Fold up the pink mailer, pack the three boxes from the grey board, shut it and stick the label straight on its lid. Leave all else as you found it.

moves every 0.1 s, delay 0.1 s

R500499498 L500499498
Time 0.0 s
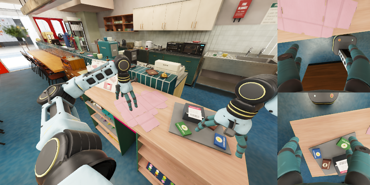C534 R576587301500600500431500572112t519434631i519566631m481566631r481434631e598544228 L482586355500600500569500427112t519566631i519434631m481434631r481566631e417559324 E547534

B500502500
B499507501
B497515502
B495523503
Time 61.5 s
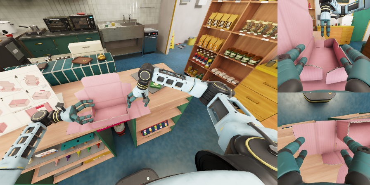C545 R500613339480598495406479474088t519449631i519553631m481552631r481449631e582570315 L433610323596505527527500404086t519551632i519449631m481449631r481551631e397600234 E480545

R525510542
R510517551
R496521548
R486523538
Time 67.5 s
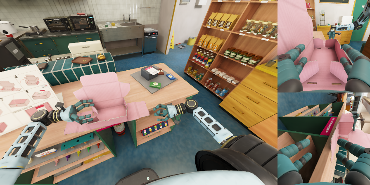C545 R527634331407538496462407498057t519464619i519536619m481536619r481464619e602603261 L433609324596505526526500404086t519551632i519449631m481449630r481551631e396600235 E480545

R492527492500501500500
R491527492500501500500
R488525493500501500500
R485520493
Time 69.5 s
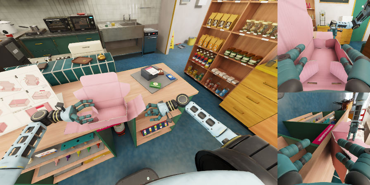C545 R512625325413547485454412492057t519464619i519536619m481536619r481464619e602602270 L433610324596505527527500404086t519551632i519449631m481449631r481551631e396600235 E480545

R480477499500491500500
R481479503501493497500
R481482508502495494500
R482485512503497491500
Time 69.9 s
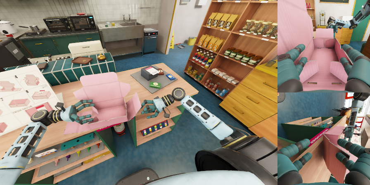C545 R506617325415548476454412487057t519464619i519536619m481536619r481464619e599601278 L433610324596505527527500404086t519551632i519449631m481449631r481551631e396600235 E480545

R482487513503498490500 Lm500500499
R481488514503500489500
R481489515503501489500
R480489515504502488500
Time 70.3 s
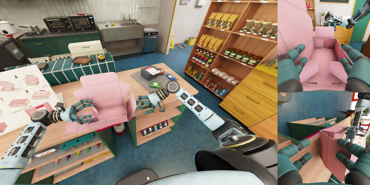C545 R501613329422557475446418483057t519464619i519536619m481537619r481464619e594600287 L433610324596505527527500404086t519551632i519449631m481449631r481551631e396600235 E480545

R480490514504502488500
R480491513504502488500 Lm500500501
R480493511503502489500
R481493510503503489500
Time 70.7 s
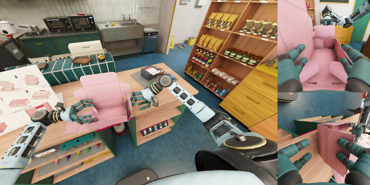C545 R495610334429568479435426481057t519464619i519536619m481537619r481464619e587598296 L433610323596505527527500404086t519551632i519449631m481449630r481551631e396600235 E480545

R481494509503503490500
R481496505503503492500
R481497501
R481499497501501497500
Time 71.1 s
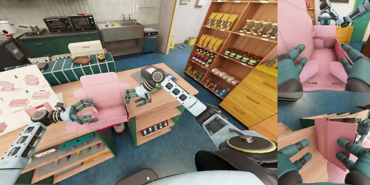C545 R489609337437576483427435481057t519464619i519536619m481537619r481464619e580595303 L433610323596505527527500404086t519551632i519449631m481449631r481551631e396600235 E480545

R482499496
R486499496 Lr500499501
hold
Ri500501500
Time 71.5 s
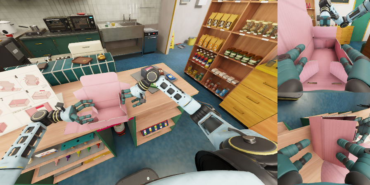C545 R483608336439578484425437481056t519464619i519536619m481536619r481464619e575595305 L433610323596505527527500404086t519551632i519449631m481449631r481551631e396600234 E480545

hold
Ri500502500
Lm500501500r500498500
R498501499
R491505498501500498500
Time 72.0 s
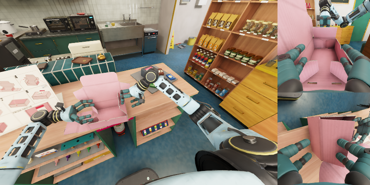C545 R482608335439577484425437481056t519464619i519536619m481536619r481464619e575595305 L433610323596505527527500404086t519551632i519449631m481449631r481551631e396600234 E480545

R483509496501500495500i500502501m500502501
R479514495502500492500i500502501
R479519494503500490500
R484520495503500489500
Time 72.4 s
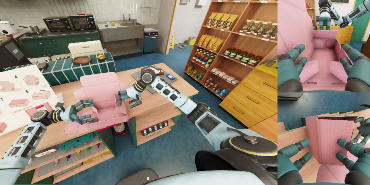C545 R478611335442580485422440481057t519464619i519537619m481537619r481464619e571596307 L433610323596505527527500404086t519551632i519449631m481449631r481551631e396600235 E480545

R489520497503500488500
R494519498503500490500
R498520499503500491500
R502519500503500491500
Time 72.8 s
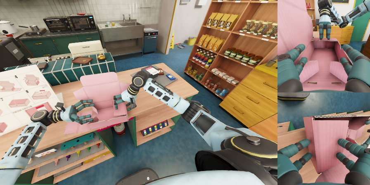C545 R475617334452587487416450479058t519464619i519537619m481538619r481464619e565595308 L433610323596505527527500404086t519551632i519449631m481449631r481551631e397600235 E480545

R505519501503500489500
R509518502503500486500 Lr500499500
R512517503504500483500t500508494r500507494
R511513503504500483500i500499500m500499500
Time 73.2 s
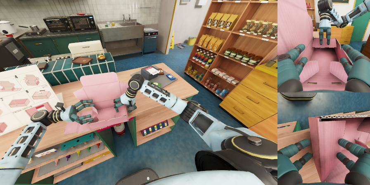C545 R476624334464593491410463477058t519464619i519538619m481538619r481464619e563594310 L433610323596505527527500404086t519551632i519449631m481449631r481551631e397600235 E480545

R507509502504500485500t500506495r500507495
R504506501503500487500t500504496r500505496
R503505501503500488500r500504497
R502505500503500488500t500502497r500503497
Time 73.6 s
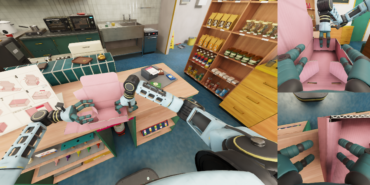C545 R479627335480598494405479476049t519473612i519538619m481538619r481472612e559592311 L433610323596505527527500404086t519551632i519449631m481449631r481550631e397600235 E480545

R502505500503500489500t500503498
R502504500503500490500t500504499r500502498 Lm500499500
R502503500502500492500t500504499r500503498
R502503500502500493500t500505500r500503499 Lr500500499
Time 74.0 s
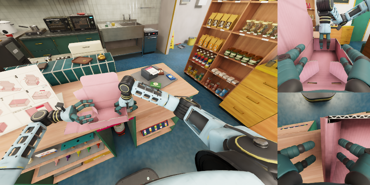C545 R480628335490599497404490475046t519476609i519538619m481538619r481475610e556591312 L433610323596505527527500404086t519551632i519449631m481450631r481550631e397600235 E480545

R501503500502500494500t500505500r500505500 Lr500501500
R501503500501500495500t500505500r500505500
R501503501501500495500t500505500r500505500
R502503501501500496500t500505500r500505500
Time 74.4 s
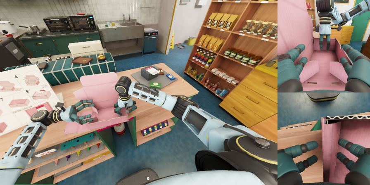C545 R480629335498600499403498475039t519483609i519538619m481538619r481480609e552590313 L433610323596505527527500404086t519551632i519449631m481449631r481551631e397600235 E480545

R501502500501500496500t500505500r500505500
R501502500501500496500t500505500r500505500e495495503
R501502500501500496500t500505500r500505500e495493504
R501503500501500496500t500505500r500505500e496491505
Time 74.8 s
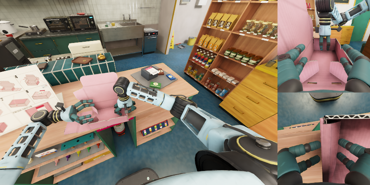C545 R480629335502600500403502475033t519488609i519538619m481538619r481485609e551589313 L433610323596505527527500404086t519551632i519449631m481449631r481551631e397600235 E480545

R502503500501500495500t500505500r500505500e496491504
R501503500501500495500t500499500r500505500
R501503500r500505500
R501502500500500501500r500505500 Lm500499500
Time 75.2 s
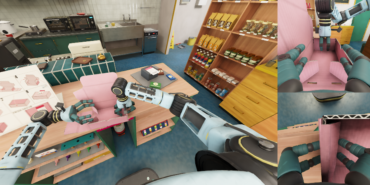C545 R481630335507600501403507475029t519492609i519538619m481538619r481491609e550587315 L433610323596505527527500404086t519551632i519449631m481449631r481551631e397600235 E480545

R502502500499500506500t500504498i500494499m500494499r500502497
R503502501497500513500t500508495i500484496m500484496r500508493
R504501501495500519500t500510493i500475492m500475492r500512489
R504499501494500523500t500509493i500476491m500476491r500512489
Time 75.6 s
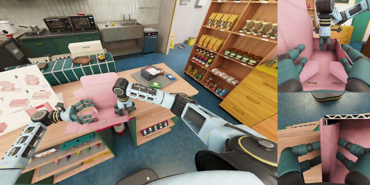C545 R481631335502600500403502475025t519493608i519535619m481535619r481493608e553587314 L433610323596505527527500404086t519551632i519449631m481449631r481551631e397600235 E480545

R504498501494500523500t500506496i500482493m500481493r500510493
R502497500496500517500t500504499i500489493m500489493r500507497
Rt500508500i500489486m500488486r500512498
Rr500512497 Lr500499500
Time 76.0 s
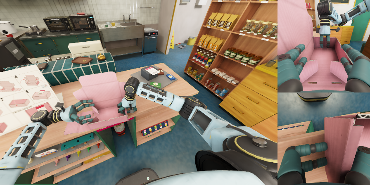C545 R481631335479598494405478476003t519500604i519519615m481519615r481500603e563591311 L433610323596505527527500404086t519551632i519449631m481449631r481552631e397600234 E480545

Rr500512495
Rt500507496
hold
Lm500499499r500498500
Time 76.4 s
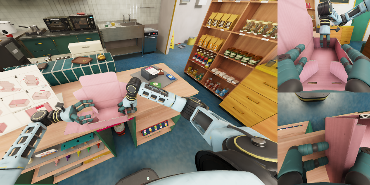C545 R482631335477597494406477476004t519502606i519522613m481522613r481503605e564591311 L433610323596505527527500404086t519551632i519449631m481449631r481552631e396600234 E480545

hold
Rt500505496i500488490m500488489r500509495
R498502499498500507500t500504498i500491493m500491492r500507497 Lr500498501
R498505499497500510500i500493494m500493493r500505498
R498508499497500513500t500503499i500495495m500494495r500505499
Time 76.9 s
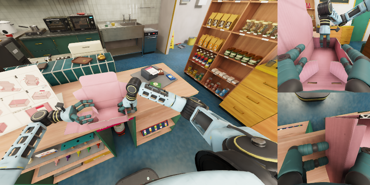C545 R482631335477597494406476476004t519502606i519522613m481523613r481503605e564591311 L433610323596505527527500404086t519551632i519449631m481449630r481551631e397600234 E480545

R499509499497500514500i500496495m500495495r500504498 Lm500500501
R499512499497500513500i500496496m500496496r500504499
R499514499497500512500m500496497
R500514499497500509500t500501501i500495497m500495497r500503500
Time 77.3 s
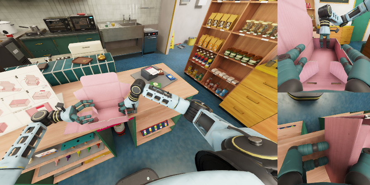C545 R481632336465593491410464477006t519502606i519524611m481524611r481502605e568594309 L433610324596505527527500404086t519551632i519449631m481448631r481550631e397600235 E480545

Rt500500502i500496498m500496498r500502501 Lr500501500
R500514500
hold
Lm500501500r500502499
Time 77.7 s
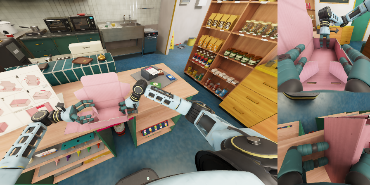C545 R481632336461591490411460477007t519502605i519525610m481525610r481502604e570594309 L433610324596505527527500404086t519551632i519449631m481448631r481549632e397600236 E480545

Lm500502500
Lr500503499
hold
R500512500t500501501i500497499m500497499r500501502
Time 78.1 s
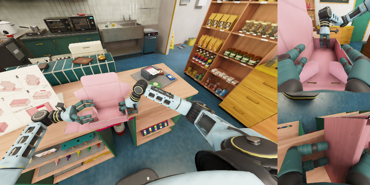C545 R481632336461591490412459477008t519501605i519525610m481525610r481502604e570594309 L433610324596505527527500404086t519551632i519449631m481449631r481549631e397600236 E480545

R501508500499500499500t500500501i500499500m500499500r500500501 Lr500504499
R501502500501500495500t500499500i500500501m500500501r500499500
R501498500502500491500t500497500i500502502m500501502r500497500
R500495500503500488500t500495500i500503503m500503504r500495500 Lr500504500
R499493499503500485500t500487502i500504504m500505505r500485503 L500500500
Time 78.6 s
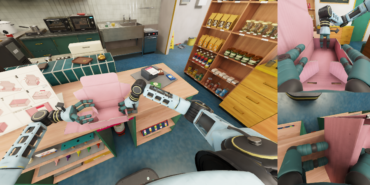C545 R481632336465593492410464477010t519500605i519526611m481526611r481501604e568594309 L433610324596505527527500404086t519551632i519449631m481450631r481551631e397600235 E480545

R497493499504501482500t500486503r500485504 L500496499
R496493498505500481500t500489502i500499499m500499498 L501489497r500501500
R496493498506500481500t500494501i500496496m500496495r500494502 L501482494501500500500m500498500
R497492497510501486500i500494495m500494494r500497501 L498475487503501502500r500499500e489493487
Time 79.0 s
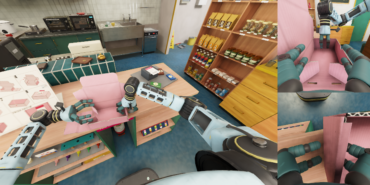C545 R481630335483598495405482476028t519486608i519530614m481530615r481487608e561590312 L433609323596505527527500404086t519551632i519449631m481451631r481553631e397600233 E480545

R498490497514501490500t500499501i500493497m500493496r500498501 L493473479506501503500r500498500e485490481
R500489497518501495500i500492498m500492498 L484475471511502506500
R500488497521501498500i500492499m500492499 L475479466516502509500
R501489498522501500500 L468483462519503511500
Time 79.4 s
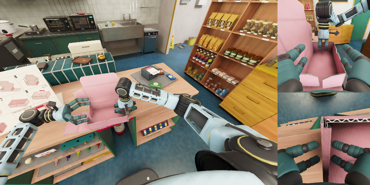C545 R480627334496599511403499475021t519483609i519521609m481521609r481484609e556587314 L430600316596508526526508404086t519551632i519449631m481449631r481552631e391596225 E480545

R501489498522501500500i500497500 L465484460520503512500
R501492498516501500500 L464485460521504513500
L466486462520504512500
L475490472515503509500
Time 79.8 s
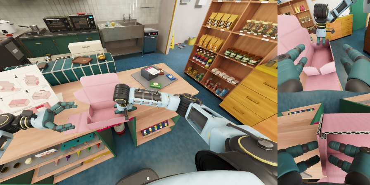C545 R480624335497595531403504477017t519483609i519517609m481517609r481484609e557587314 L420596306595514527522529407086t519551632i519449631m481449631r481552631e387592217 E480545

hold
hold
Rt500505500i500495500m500495500r500505500
hold
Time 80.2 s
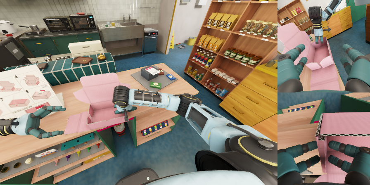C545 R480624335497594534403505477017t519483609i519517609m481517609r481484609e557587314 L414593299595518526517542411086t519551632i519449631m481449631r481552631e385589212 E480545

R501501500t500505500i500495500m500495500r500505500
Rt500505500i500495500m500495500r500505500
Rt500501500i500499500m500498500r500505500
Rt500504497i500494496m500495496r500506496
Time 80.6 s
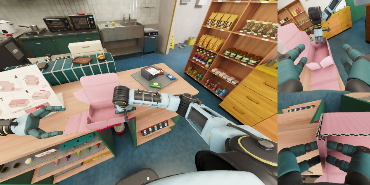C545 R480624335497594534403505477007t519489610i519512609m481512609r481489609e557587314 L414593299595518526517543411086t519551632i519449631m481449631r481552631e385589212 E480545

Rt500507493i500488490m500489490r500511490
Rt500510491i500484486m500484487r500515486
Rm500485488
Rt500509493i500486488m500486489r500513488
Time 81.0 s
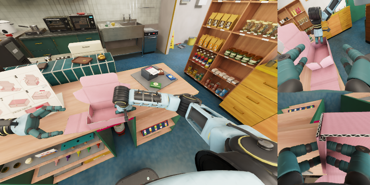C545 R480624335497594534403505477003t519490608i519510608m481510607r481491608e557587314 L414593299595518526517543411086t519551632i519449631m481449631r481552631e385589212 E480545

Ri500486489
Rt500508494
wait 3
R502499499
R503499499 L502499498
hold
hold
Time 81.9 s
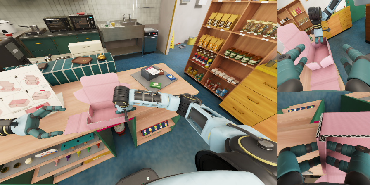C545 R480624335497594534403505477003t519491607i519510608m481510607r481491608e557587314 L414593299595518526517543411086t519551632i519449631m481449631r481552631e385589211 E480545

L501499499
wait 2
Lm500499500
Lt500504500i500496501m500495500r500504501
Lt500510500i500490501m500490500r500509501
Lt500512500i500487500m500487500r500512500
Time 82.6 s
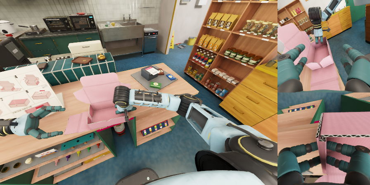C545 R481624335497594534403505477003t519491607i519510608m481510607r481491608e558587314 L414593299595518526517543411088t519552632i519448631m481448631r481552631e385589212 E480545

Lt500510500i500489500m500489500r500510500
hold
Lr500503500
hold
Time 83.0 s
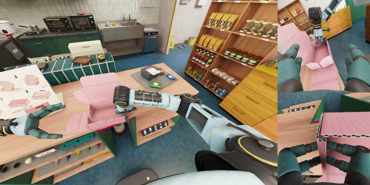C545 R480624335497594534403505477003t519491607i519510608m481510607r481491608e558587314 L414593299595518526517543411112t519566632i519434631m481434631r481565631e385589212 E480545

hold
R503500498500494500500 L498506494507500505500t500488500i500512500m500512500r500488500
R504500496500488500500 L494512488513500510500
R504501496501486499500 L492517484518500513500t500491499i500510499m500510499r500490499e499495479
R504502496501489498500 L490519482520500515500t500491499i500509499m500509499r500490499
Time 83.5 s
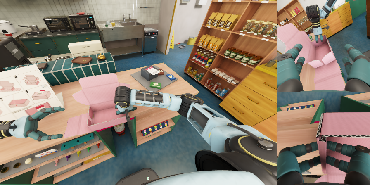C545 R481624334494594534405505470003t519491607i519510608m481510607r481491608e559587314 L412596297594521528514551415095t519555632i519444632m481444632r481556632e385589209 E480545

R503504498501493497500 L490519482521500515500t500490499i500510499m500510499r500489499
R502506499502498496500 L490520482521500515500t500489494i500511496m500511495r500488494
R502508500502500495500 L490520482521500515500t500488488i500511490m500512489r500488488
R502509500502501494500 L490520482521500515500t500494491i500507492m500507491r500493491
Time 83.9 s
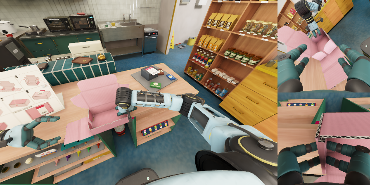C545 R481624334495593535407508464003t519491607i519510607m481510607r481490607e560586315 L409603292589529534504571429071t519542628i519455629m481456629r481543628e385588202 E480545

R502509500 L490520483521500516500t500496494i500506492m500506492r500496493
L490520483521499516500t500499500i500504500m500504500r500497500
L490521483521499516500t500494499i500510499m500510499r500491499
L490521483521500515500t500499500i500502500m500502500r500498500
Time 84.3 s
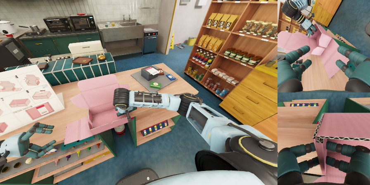C545 R481625334499593536407512464003t519490607i519509606m481509606r481490607e558586315 L405609287584535543491585448057t519536621i519463622m481464621r481536621e389590194 E480545

L490521483521500515500t500497499i500505498m500505498r500495498
L490521483520500515500t500495498i500508497m500508497r500492497
L492523485517499513500i500509497r500491497e518511483
L495526488513500511500t500504499i500494498m500494499r500506499
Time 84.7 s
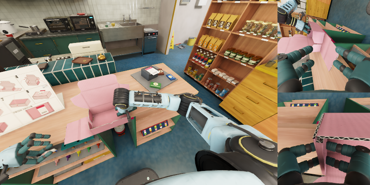C545 R481625335499593536407512464003t519490607i519509606m481509605r481490607e558586315 L401616281578537551477592469044t519531619i519471620m481472619r481529619e395594187 E480545

L498530493508500507500
L500533497m500491500
L502535500
L503534501
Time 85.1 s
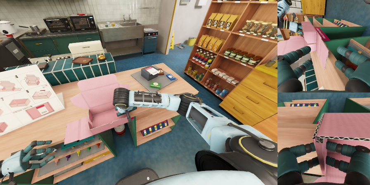C545 R481625335499593536407512465003t519490607i519509606m481509605r481490607e557586316 L400627279575537555470593478056t519536619i519464619m481464619r481536619e400598185 E480545

L503525501
L502514500
hold
hold
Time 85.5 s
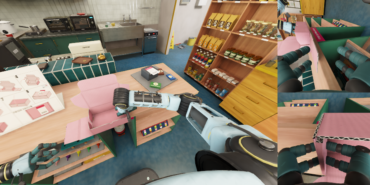C545 R481625335499593536407512465003t519490607i519509606m481509605r481490607e557586315 L400634279575537555470593478056t519536619i519464619m481464619r481536619e401600186 E480545

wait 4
L500499501
L500499502
hold
hold
